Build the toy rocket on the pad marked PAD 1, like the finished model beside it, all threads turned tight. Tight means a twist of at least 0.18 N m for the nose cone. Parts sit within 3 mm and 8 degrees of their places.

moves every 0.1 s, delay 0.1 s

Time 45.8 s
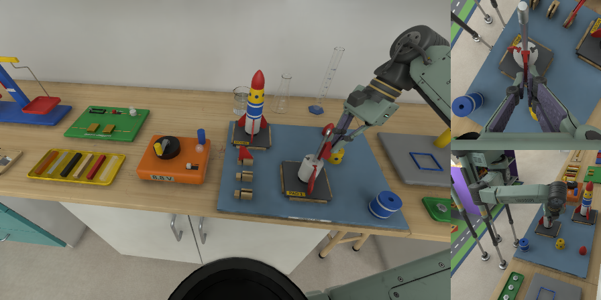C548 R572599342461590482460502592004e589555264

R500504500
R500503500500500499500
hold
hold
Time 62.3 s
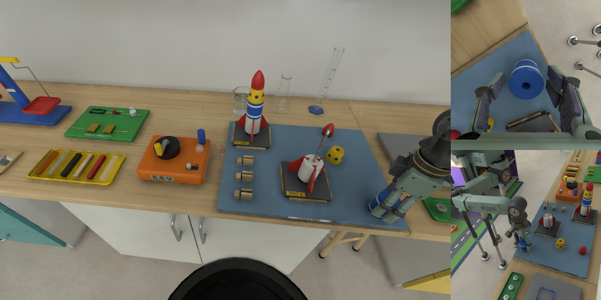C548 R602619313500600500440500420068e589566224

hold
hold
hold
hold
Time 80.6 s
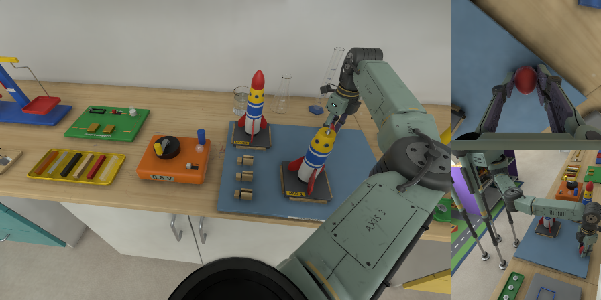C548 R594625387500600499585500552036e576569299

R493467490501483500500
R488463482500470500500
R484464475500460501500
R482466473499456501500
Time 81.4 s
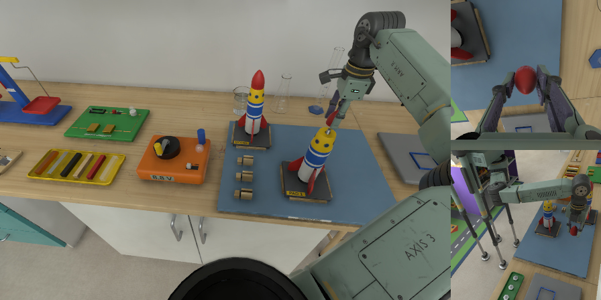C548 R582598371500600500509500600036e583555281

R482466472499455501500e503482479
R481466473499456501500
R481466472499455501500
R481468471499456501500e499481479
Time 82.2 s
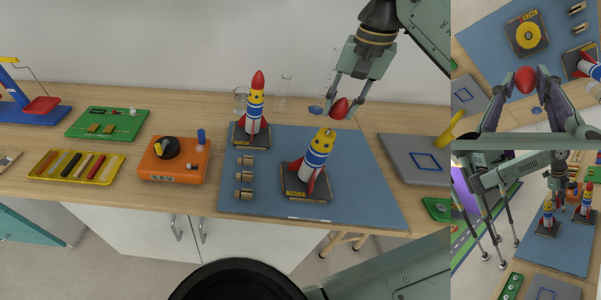C548 R566572347500600500407500538036e585543264

R483487474499464501500
R486496479499471501500e502501488
R492506489499483501500e500495487
R496511495499493500500e500496490
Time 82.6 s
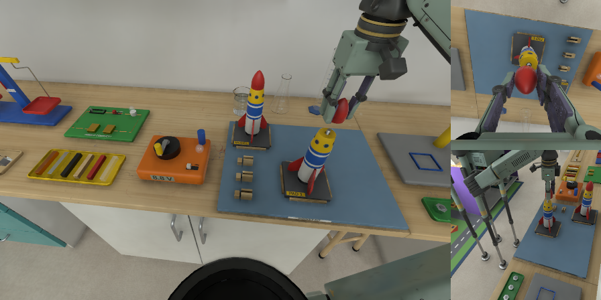C548 R560568338500600499400500491036e585543259

R499509499500498500500
hold
hold
hold
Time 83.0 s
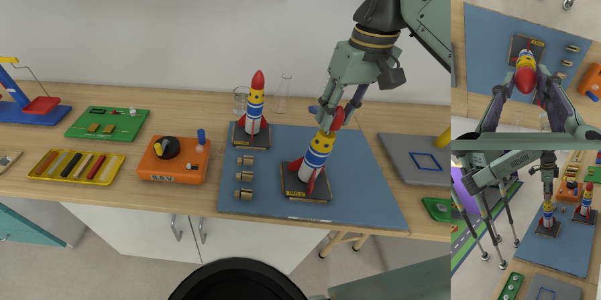C548 R559571337500600499401500487036e586544258

R500503500501500500500
R500507500
R500508500
R500508500
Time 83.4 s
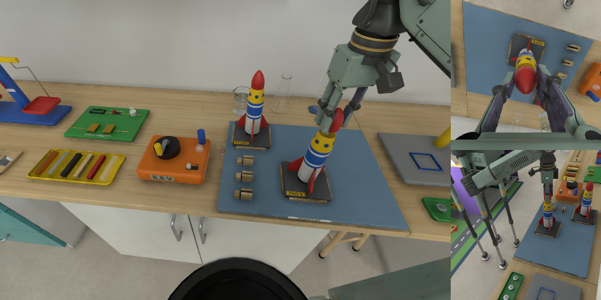C548 R559573337500600500401500487036e586545258

R500506500
R500505500
R500504500
R500503500
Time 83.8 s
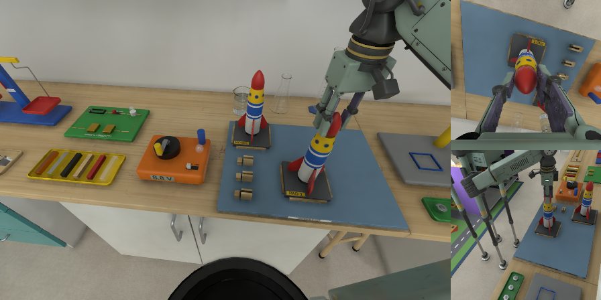C548 R559575337500600500401500487036e587546258

hold
hold
R500501500500525500500
R500502500501550500500e493479489
R500502500501564500500e492478488
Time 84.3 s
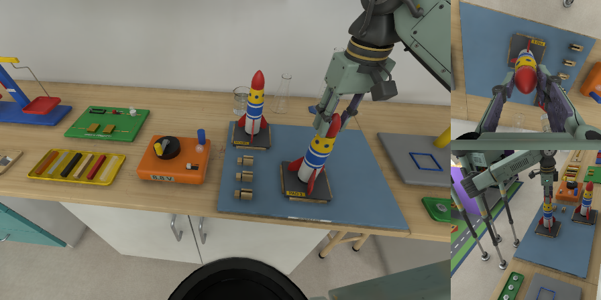C548 R559575337500600500401500510036e586542255

R500502500500563500500e495488494
R500502501500563500500e499498500
R500502501500564500500e500500500
R500502501500563500500e500500500
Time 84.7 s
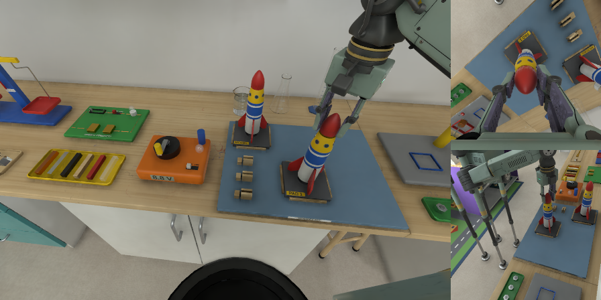C548 R559575337500600500446500584036e584539254

R500502501500563500500e500501501
R500502501500563500500e500500500
R500502501500563500500e500501501
R500502501500563500500e501502502
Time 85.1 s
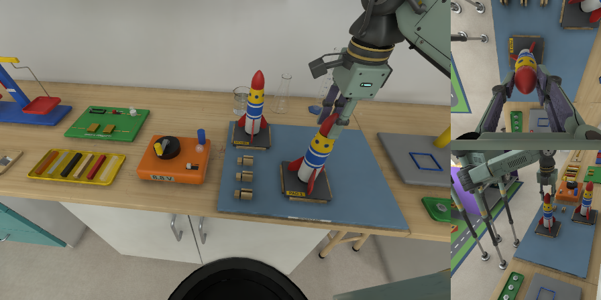C548 R559575337500600500531500595036e584539254

R500502501500564500500e500500501
R500502502500563500500e501502502
R500502502500564500500e500501501
R500502502500564500500e500500500
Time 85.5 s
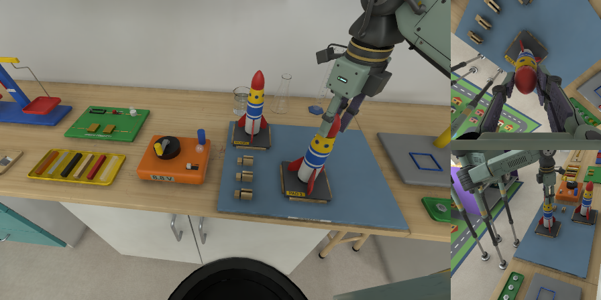C548 R559575337500600500594500535036e585540254

R500502501500564500500e501502501
R500502502500562500500e501501500
R500502502500563500500e500500500
R501502502501563499500e501502500
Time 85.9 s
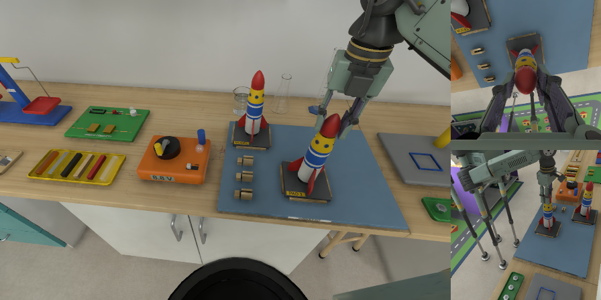C548 R559576337500600499586500449036e584539254

R501502501501564499500e500501500
R501502501500564500500e500501500
R501502501500563500500e500501501
R501502501500564500500e500500500
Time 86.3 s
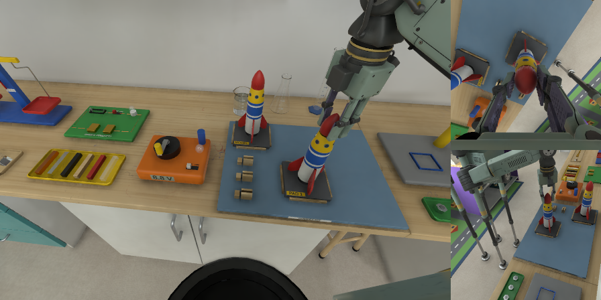C548 R559575337500600500513500401036e584539254

R501502501500564499500e500499499
R501502501500562499500e500499500
R501502501500559500500e500500500
R501502501500538500500
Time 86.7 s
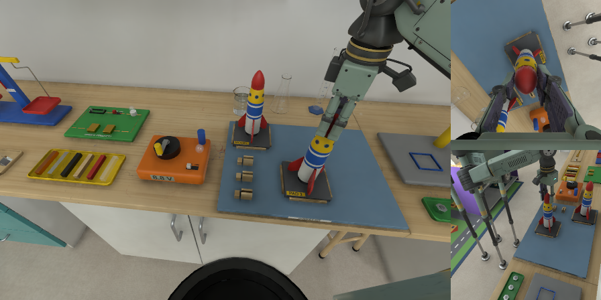C548 R559576337500600500430500428036e584539254

Re500501500
hold
hold
R500502500500494500510
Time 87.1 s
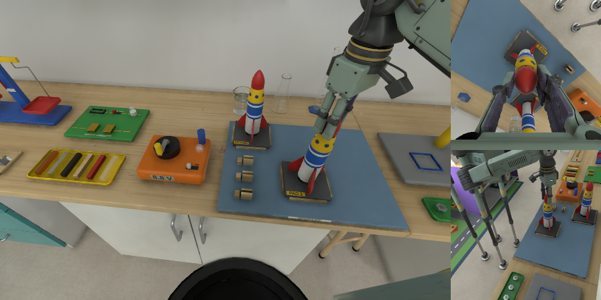C548 R559575337500600500416500446036e584539254

R500502500500486500508
R500501500500467500500
R500499500500449500500e504509504
R500499500500438500500
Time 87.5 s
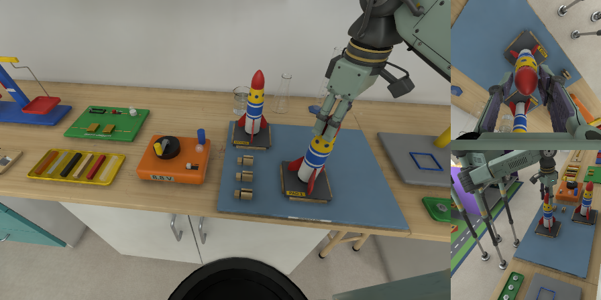C548 R559576337500600500437500422044e586542255

R500500500500438500500e503508504
R500501501500437500500e501504502
R501500500500437500500e499497498
R500499500500438500500e499497499
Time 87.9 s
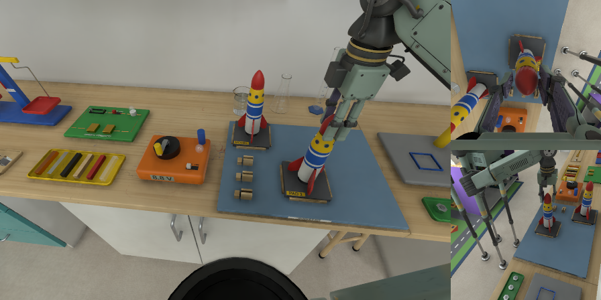C548 R559576337500600500521500402044e586544256

R500499500500437500500e500500501
R500500500500437500500e500500500
R500500500500437500500e500500499
R500500500500437500500e500499499
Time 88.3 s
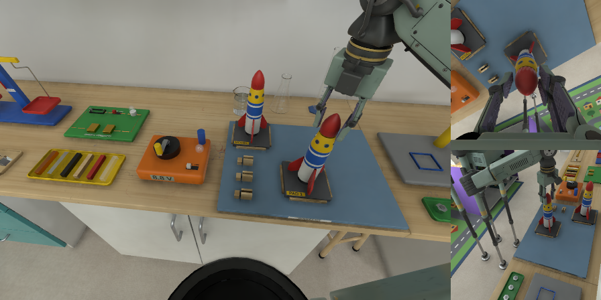C548 R559576337500600500589500455044e586544256

R500500500500438500500e500499499
R500500500500437500500e501502501
R500500500500438500500e500500500
R500500500500437500500e501503501
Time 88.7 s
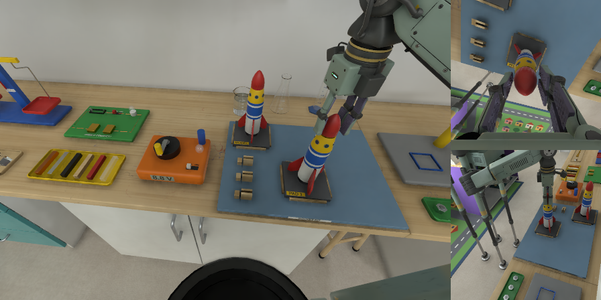C548 R559576337500600500591500541044e586544256

R500500500500437500500e500500500
R500500500500437500500e499498499
R500499500499438500500e499498500
R500499500499438500500e499498500
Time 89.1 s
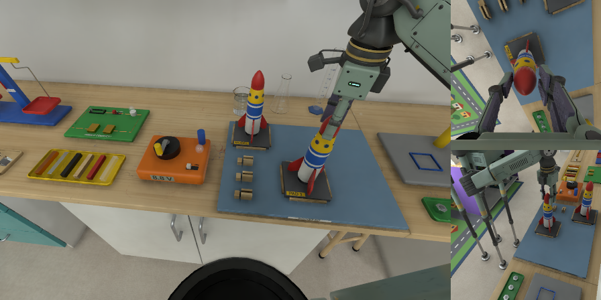C548 R559576337500600500525500597044e586544256

R500500500500437500500e501502501
R500500500500436500500e501502500
R500500500500437500500e499497498
R500500500500438500500e499499500
